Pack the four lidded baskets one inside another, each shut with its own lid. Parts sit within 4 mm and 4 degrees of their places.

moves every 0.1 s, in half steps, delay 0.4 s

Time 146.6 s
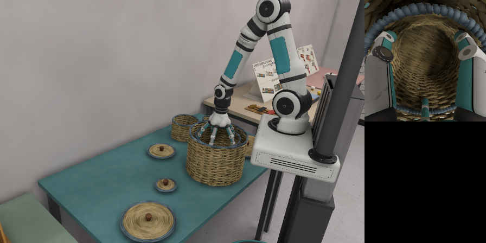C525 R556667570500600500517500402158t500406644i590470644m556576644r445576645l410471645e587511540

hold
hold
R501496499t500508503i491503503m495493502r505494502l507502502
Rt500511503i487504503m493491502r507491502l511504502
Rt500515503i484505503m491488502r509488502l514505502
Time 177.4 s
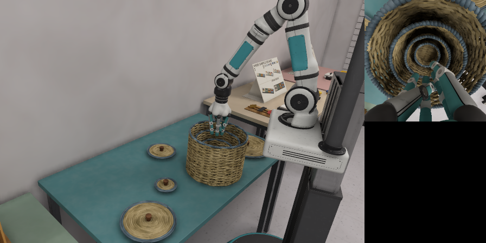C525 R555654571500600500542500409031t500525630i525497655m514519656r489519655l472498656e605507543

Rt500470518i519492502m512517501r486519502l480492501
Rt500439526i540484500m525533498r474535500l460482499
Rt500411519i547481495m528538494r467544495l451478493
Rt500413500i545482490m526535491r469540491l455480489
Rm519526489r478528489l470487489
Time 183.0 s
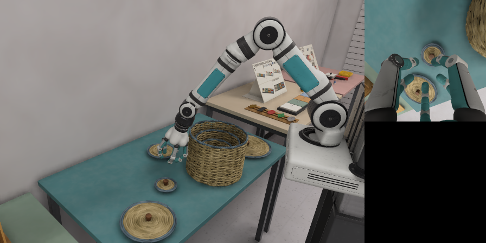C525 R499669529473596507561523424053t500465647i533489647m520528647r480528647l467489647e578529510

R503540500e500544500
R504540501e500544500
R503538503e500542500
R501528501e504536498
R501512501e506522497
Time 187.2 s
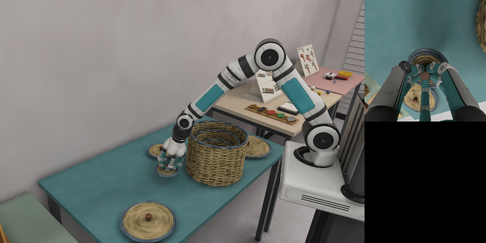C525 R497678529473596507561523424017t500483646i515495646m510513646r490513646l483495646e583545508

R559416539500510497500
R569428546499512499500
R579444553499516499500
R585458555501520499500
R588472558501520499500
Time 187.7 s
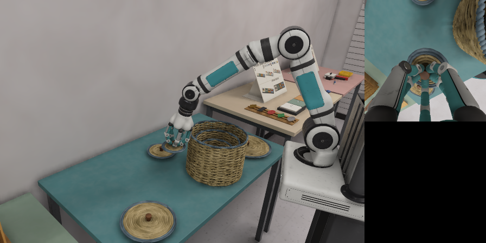C525 R505650535477597507558519421017t500483646i515495646m510513646r490513646l483495646e601533506

R591484561500522500500t500522485i472509479l531509478
R594498561499524499500
R592508559500524497500
R590516560501524499500
R584522557501524499500m480477478r519474476
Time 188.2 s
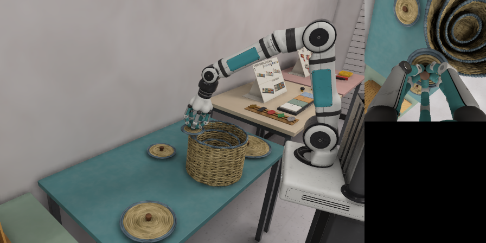C525 R526636549479597510545519413017t500483646i515495646m510513646r490513646l483495646e620527504

R569524546501520499500
R551522534501514499500
R529514516501508499500
R509504505
hold
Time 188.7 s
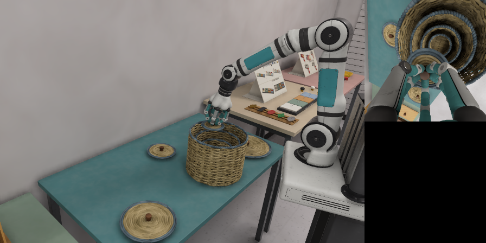C525 R550639565482597514525518405017t500484646i515496646m510513646r490514646l483495646e629525502

hold
R503526500
R503556500
R500582500
R500594500
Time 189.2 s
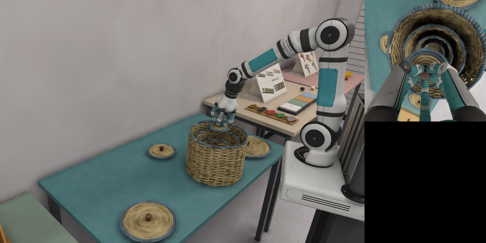C525 R557642569483597516518519404017t500484646i515496646m509513646r489513646l483495646e630525502

R501598499
R503594500
R503578500t500522485i473508480r520474476l531509477
R503558500
R503536500
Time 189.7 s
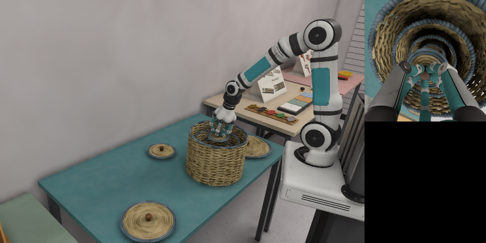C525 R557659569483597515519518403017t500484646i515496646m509513646r489513646l483495646e622527510

R503520500
R501508499
hold
hold
hold
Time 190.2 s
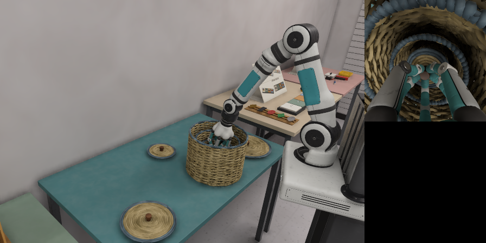C525 R557678569483597516519519403017t500484646i515496646m509513646r490514646l483495646e610533521

R503498500t500512493i485504491m489487490r511486490l517505490
Rt500501500i499500500m500499500r500499500l501500500
Rt500499500i501500500m500501500r500501500l499500500
hold
Rt500500499i500500499m500500499r500500499l500500499
Rt500499499i500500499m500500499r500500499l500500499
Rt500498499i502499499m501502499r499501499l499499499
Rr499502499l499499499
R500494500r499502500l498499500
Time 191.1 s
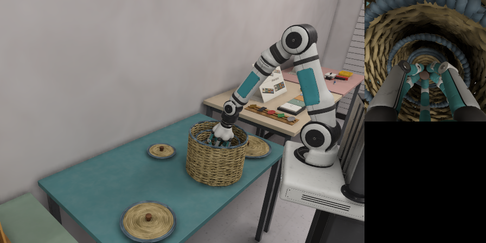C525 R557679569483597516518519404021t500481646i517495647m511515646r488515647l481494647e609533521

R501476499t500495501i506498501m503504501r497505501l495499501
R501454501t500491501i509497501m505507501r495507501l492498501
R496428504500500503500t500488501i511496500m507509501r494509500l490497500
R485410508500498503500t500490501i511496500m507509501r494508500l490497500
R468406517503496503500r496506500
R450412527506496505500t500497500l496498500
R433426536506496508500
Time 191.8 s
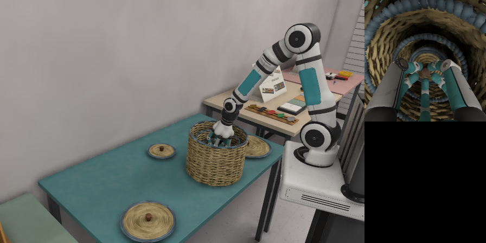C525 R557674569483597516518519404032t500475646i523493646m513519646r485520647l476493647e612532518

R422442542507496510500
R416458545509496508500
R412468547507496507500
R408482548504494507500
R407494550503494506500
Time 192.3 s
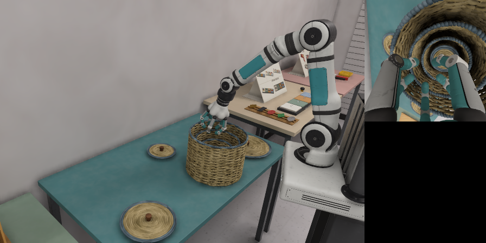C525 R545651575478596519520523405053t500465647i533489646m520528647r480528647l467489646e620528511

R407506550502496504500
R408518548
R412532547501498501500
R418546544501496501500
R428562539
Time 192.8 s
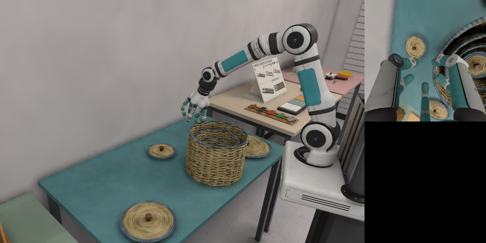C525 R520644588472593522523529407054t500465647i533489646m520528647r479528647l467489646e607534520

R437574534502498504500
R451586526
R467596518501498501500
R483602509
R496600502
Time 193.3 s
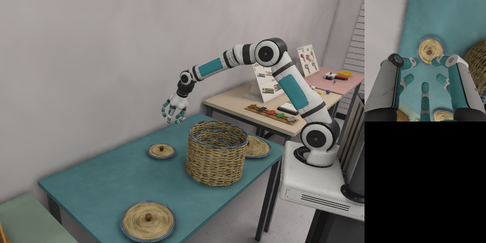C525 R496654600471593522525529408054t500465647i533489646m520528647r479528647l467489646e588550532

R501584499
R503562500
R503532500
hold
hold
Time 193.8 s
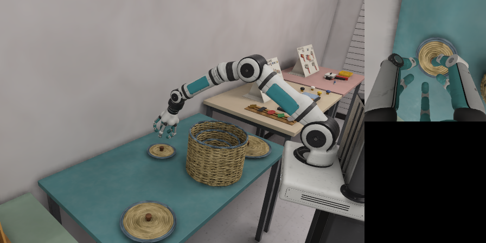C525 R488681605470593522527530408054t500465647i533489646m520528647r479528647l467489646e577568540

hold
R499512499t500502500i499500500m499498500r501498500l501501500
R497526497t500505500i496501500m497495500r503496500l504502500
R497536497r503496500
R499538499t500505500i496501500m496495500r503496500l504501500
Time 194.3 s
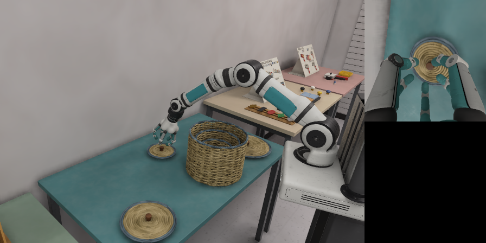C525 R488689605470593522526530408054t500465647i533489646m520528647r479528647l467489646e575573541

R500536500t500505500i496502500m496495500r503496500l504501500
R500528500t500505500i496502500m496495500r503496500l504501500
R501518499t500505500i496502500m496495499r503496500l504501500
R503510497t500505500i495501500m496495499r503496500l505501500
R501504499t500505500i495501500m497496500r503496500
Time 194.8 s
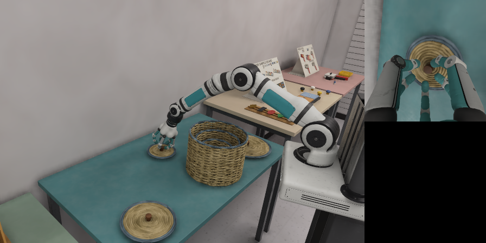C525 R487697604470593522526530408044t500470646i530490646m517524647r482524647l470491646e573578542

R503502500t500505500i495501500m498497501r504495500l505501500
Rt500505500i495502500m498497501r504495500l505502500
Rt500500499i495502500m501501501r504495500
Rt500499499i495502500r504495499l505502500
R500502500i495502500r504495499l505502500
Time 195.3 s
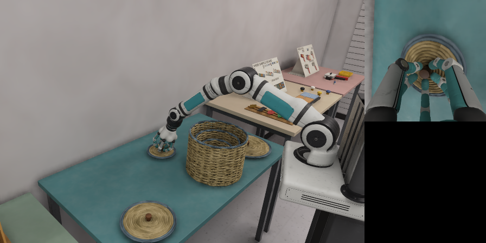C525 R487702604470593522526530408027t500478647i524492647m511516646r486519647l476492647e571581543

Ri495502500r501499499l501500500
Rt500509496i489504493m493491494r507490493l511504493
Rt500517491i477507484m487482486r514481484l522507485
Rt500523486i469510476m482475478r519474476l531510477
Ri471509478m483477480r519475477l530509478
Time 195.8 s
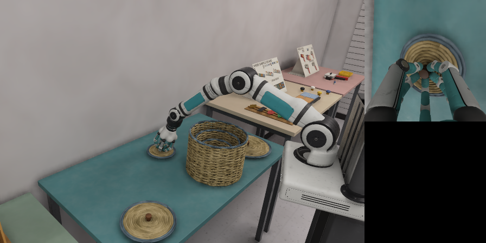C525 R487702604470593522526530408021t500478647i518494647m510514646r490513647l481494647e571581543

Rr519476478
Rm484478481
hold
R503492500
R503470500
R501440499
R501414499
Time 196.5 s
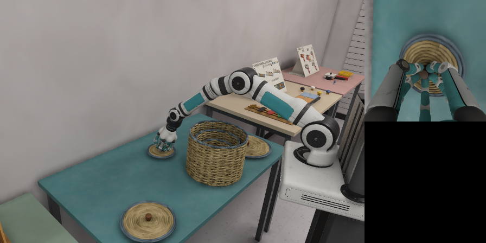C525 R487702604470593522526530408016t500480646i516495646m508511644r491511646l483495646e571582543

R501398499
R503394500499500499500
R504394498497500497500
R513394495496500496500
R521396489497500494500
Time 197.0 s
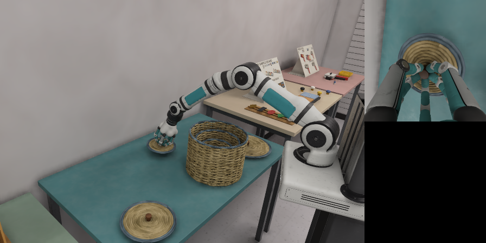C525 R487691604470593522526530408016t500480645i516495646m508512644r492512646l483495646e574574541

R532400483497500494500i471508478l529507479
R542406479496502496500
R556414473496502496500
R568426465
R578442461500502497500
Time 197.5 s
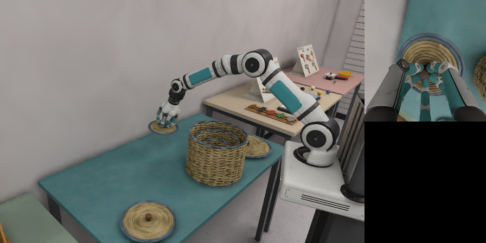C525 R489662603472594520527528408016t500480645i516495646m508512644r492512646l483495646e581559536

R585456456499504499500
R591472453499504499500
R595482452499504499500
R595492452499504499500m484479482r518476479
R595500452499504499500
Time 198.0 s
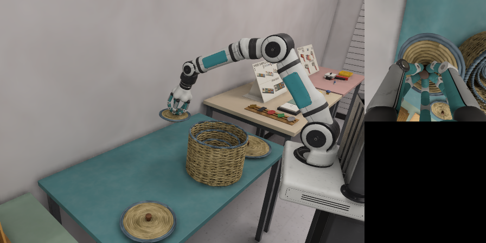C525 R505641595475595519526525407016t500480645i516495646m508512644r492512646l483494646e596542527

R595508452499504499500
R595512452500504500500
R593516453501506499500
R588518456500506497500
R572516464499504499500
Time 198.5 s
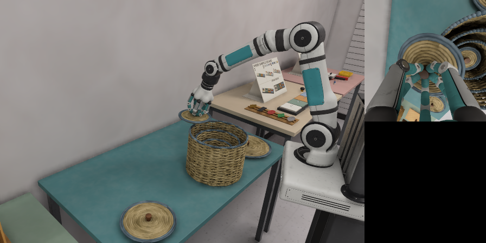C525 R530637582476595519523525406016t500480645i516495646m508512645r492512646l483494646e615529514

R552512474499504499500
R528506485i470508477
hold
R501500501
hold
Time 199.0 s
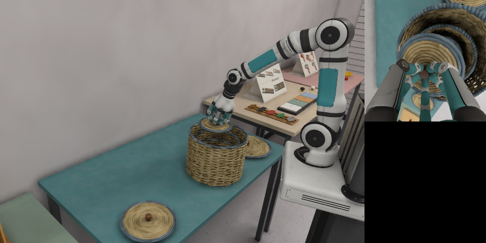C525 R553641570477595521519525405016t500480645i516495646m508512645r492512646l483494646e631525501

hold
hold
R501528501
R501560501
R500584503
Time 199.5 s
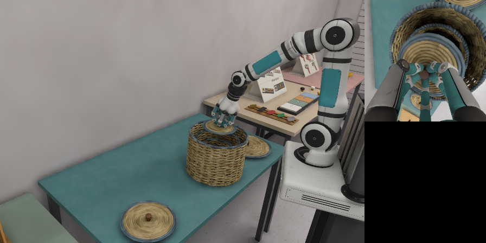C525 R557642568478595520518525405016t500480645i516495646m508512645r492512646l483494646e633524500

R499590501
R501582499
R503562500
R503538500
R503522500i470507477l530506479
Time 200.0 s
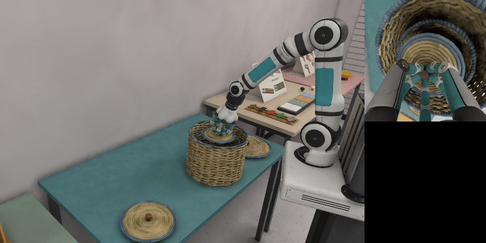C525 R557657569478595520518524405016t500480645i516495646m508512645r492512646l483494646e626526506

hold
hold
Rt500517490i475506482m487483487r515481484l525506484
Rt500507497i490503495m495493496r506492495l510502495
Rt500499500i500500501m500501500r500500501l500500501
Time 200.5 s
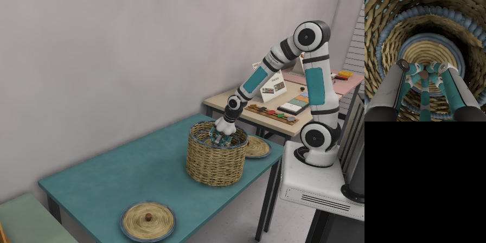C525 R557670569478595520518524405016t500480645i516495646m508512644r491511646l483494646e617529514

Ri501500500r500501500l499500500
Rm500500499r500500499
Rr500500499
Rt500501499l501500499
Ri499500499
R501494499t500500499i500500499m500500499r500500499l500500499
R501478499t500496500i504498499m503504500r498504499l496498499
R500456500t500490500i511496499m508511500r492511499l491497499
R497428494501498501500t500486501i514495500m510514502r490514500l487496500
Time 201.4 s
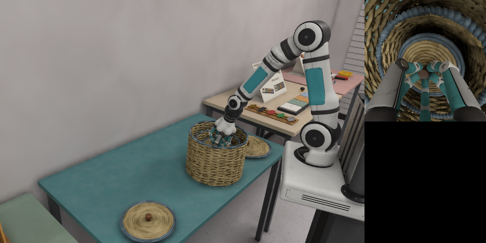C525 R557669569478595520518525405021t500478646i518495646m509513645r490513646l481494646e617529514

R490410485501494501500i512496501m509512502r491512501l489497501
R476410464500488500500t500495501
R462422447499482501500t500500501i503499501l497499501
R448444432500478503500
R441466423500474503500t500501500
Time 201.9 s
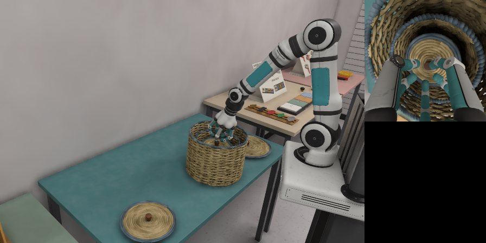C525 R556658568477595521519525405045t500467646i528491645m517524645r483524645l472491645e623527509

R437486418500472503500
R435498417500472503500
R437508416499472501500
R438518417499474501500
R438526417500474503500
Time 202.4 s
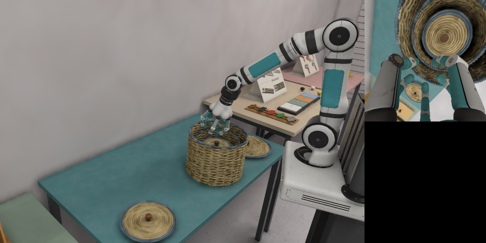C525 R543642550472594517536527411054t500465647i533489646m521528646r479528646l467489646e633524498

R437530418500474503500
R439534418499476501500
R440538421497478503500
R441544423497480503500
R443546424499480501500
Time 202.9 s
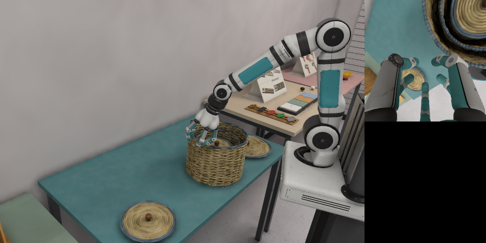C525 R526646527468594510557528423054t500465647i533489646m521528646r479528646l467489646e625525499

R444550425499480501500
R445552427499482501500
R447556428499484501500
R448560429499484501500
R450562431499486501500
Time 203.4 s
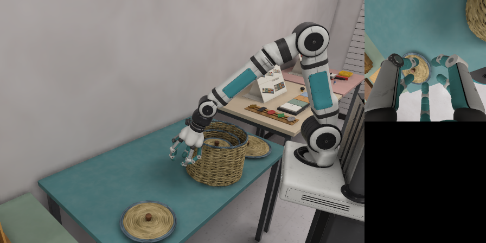C525 R509657505466594503571528435054t500465647i533489646m521528646r479528646l467489646e608530498

R450564434499488501500
R454568438499488501500
R457568443499488501500
R466560454499492501500
R478544468499494501500
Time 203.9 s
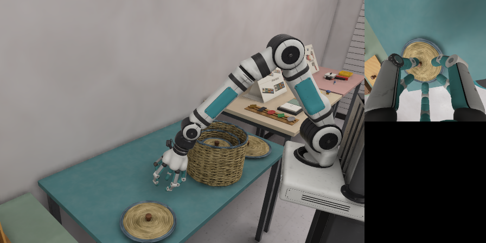C525 R494673485466594498580527446054t500465647i533489646m521528646r479528646l467489646e588540492

R491522483
R498506496
hold
hold
R499512501t500502500i499500500m499499500r501499500l501500500
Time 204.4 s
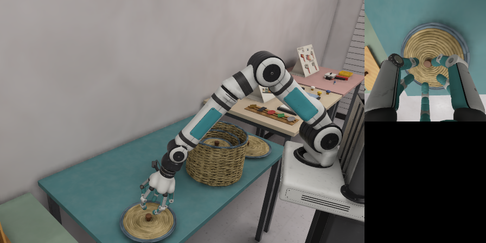C525 R485689472467594495584527453054t500465647i533489646m521528646r479528646l467489646e574553486

R496526502t500505500i496501500m497497500r502497500l504501500
R493536502
R493538499t500505500i496502500m498496500r502497500l504502500
R497536500t500505500i496502500m498496500r502497500l504502500
R501528501t500505500i496502500m498496500r502497500l504502500
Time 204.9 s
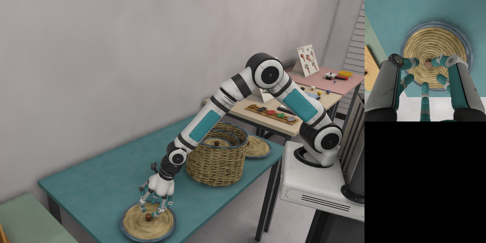C525 R484691472466594495584527453053t500466647i533489646m520528646r480528646l467489646e572555485

R501518501t500505500i495501500m497496500r503497500l505501500
R501508501t500505500i495501500m497496500r503497500l505501500
R501504501t500505500i495501500m498497501r503497500l505501500
Rt500505500i495502500m498498501r502496500l505502500
Rt500505500i495502500m498498501r502496500l505502500
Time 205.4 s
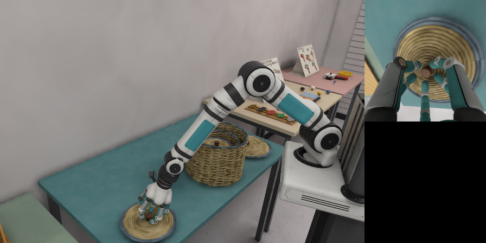C525 R482701472466594495584527453039t500474647i527492647m517523646r483524646l473492647e567561484

Rt500505500i495502500m498498501r502496500l505502500
Rt500499500i495502500m498497501r503496500l505502500
Rt500499499i495502500m501501501r503496500l505502500
R503500500i500500499r503496500l501500499
Ri500500499r503496500l501500499
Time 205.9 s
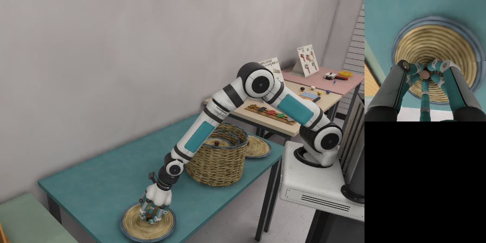C525 R482702472466594495584528453026t500481647i520494647m512516646r486519646l480494647e566563484

Rr503496500
Rt500504498i493502497m497496498r503496497l507502497
Rt500513493i481506489m490486491r510486489l519506489
Rt500520488i471510480m483478482r516478480l529510480
Rt500522487i469511477m482476479r518476478l531510477
Rm483477480
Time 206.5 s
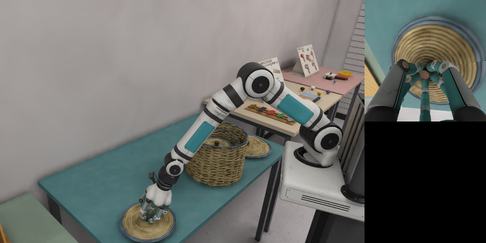C525 R482702472466594495584528453021t500479647i519494647m511515646r490514647l482494647e566563484

Ri470510478
Rl530508477
R503482503
R504454504501500499500
R509424511500502497500
R518406519500504494500
R525400532500506494500
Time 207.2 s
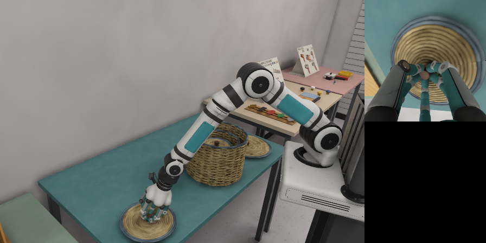C525 R482702472466594495584527453017t500482645i516495646m509514645r490512645l484496646e566563484

R532404541501508496500
R540410551501508496500
R546414557501510496500
R547420561500512497500
R550426564500512497500
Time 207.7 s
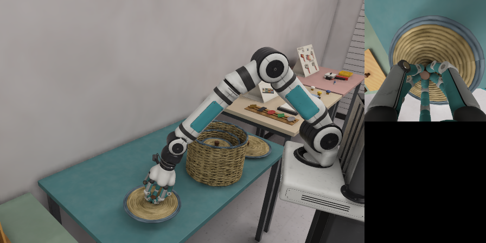C525 R486680477469595496583525450017t500482645i516495646m509514645r491512645l484496646e576550487

R553430566500514497500
R554434570501514499500
R557438573500516500500m484476480r518477479l530507478
R559444575500518500500
R560448576501518499500
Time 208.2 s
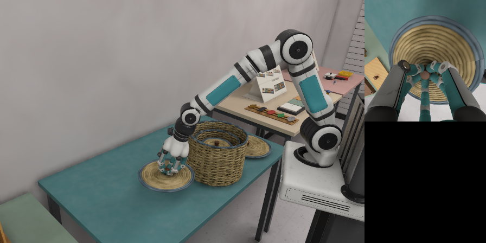C525 R499658493472596499578523442017t500482645i516495646m509514645r491512645l484496646e595536494

R562452577501520499500
R562456580501522499500
R565460583501522499500
R566466584500522500500
R566472584500524500500
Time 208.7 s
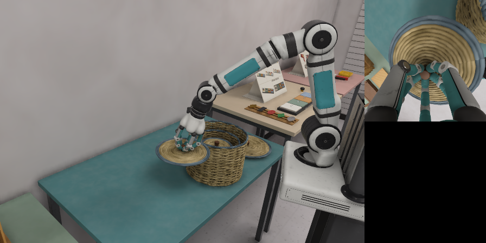C525 R514643513472596504568523430017t500482645i516495646m510513645r491512645l484496646e614528498

R566480584501526499500
R566486587501528499500
R566496587501528499500
R566504587501528499500
R566516584501528499500
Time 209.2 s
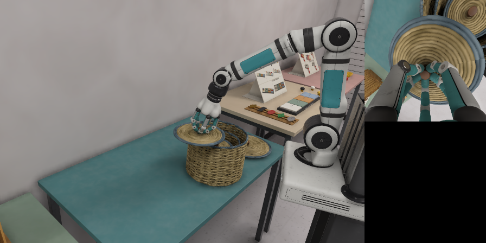C525 R531634536473596509551523417017t500482645i516495646m510513645r491512645l484496646e630525498

R563530582501526499500r518478479l530506478
R553536569501522499500
R541534553501518499500
R526526533501512499500
R512512514
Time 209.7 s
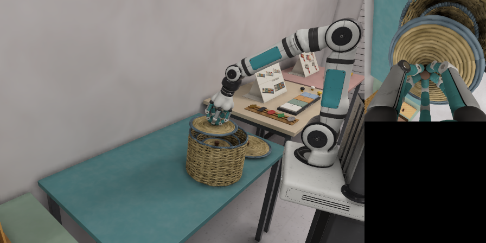C525 R549636559477596516528522407017t500482645i516495646m510513645r491512645l484496646e635524497

hold
hold
R501520501
R501542501
R501556501
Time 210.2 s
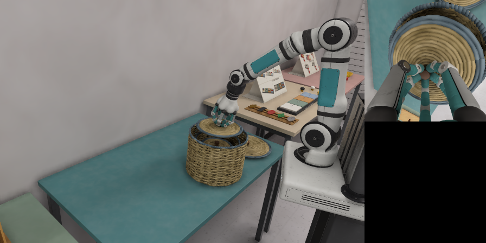C525 R556642569479596518518522404017t500482645i516495646m510513645r491512645l484496646e632525501

R501558501
R501550501
R503536500501500501500i470511478m483477480r518478480l530505479
R501522499
R501512499
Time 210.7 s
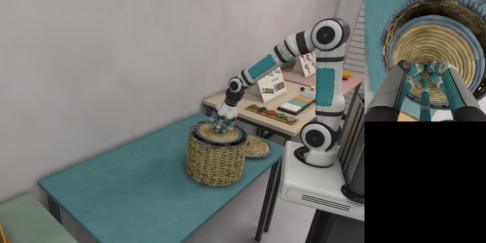C525 R556652569480596519518522404017t500482645i516495646m510513645r491512645l485496646e628525505

hold
hold
Rt500515491i476509484m487482486r514483486l524504485
Rt500505497i491503496m495493496r505494496l509502496
R501498501t500499500i501500500m500501500r500501500l500500501
